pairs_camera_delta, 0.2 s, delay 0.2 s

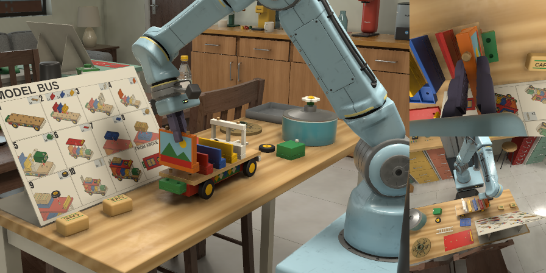R -55 -1 1182, 27 96 7, -60 22 -76, 11. Camera 485, 0 -96 -28

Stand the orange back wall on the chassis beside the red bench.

position x=+3 y=+5 z=+0 rotation rx=+0.0 ry=-0.8 rz=-0.2 grip=-11
